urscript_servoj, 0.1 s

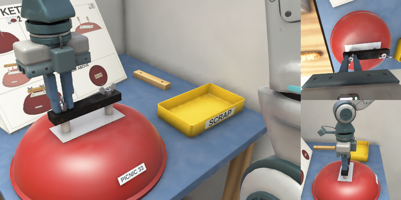R joints 20 14 30 116 -9 52 -163, 472 44 151, -1 0 -100, -4 -100 0, 14. Torso joints 451. Base. Camera 50 234 408, 62 -61 -49, -70 -72 2
servoj([0.3558, 0.2495, 0.5285, 2.0264, -0.1565, 0.9157, -2.8448])
rq_move(223)
set_torso([0.451])
set_base([0.000, 0.000, 0.0000])

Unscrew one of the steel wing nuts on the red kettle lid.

servoj([0.3271, 0.2454, 0.4940, 2.0265, -0.1423, 0.9136, -2.6665])
rq_move(149)
set_base([0.000, 0.000, 0.0005])
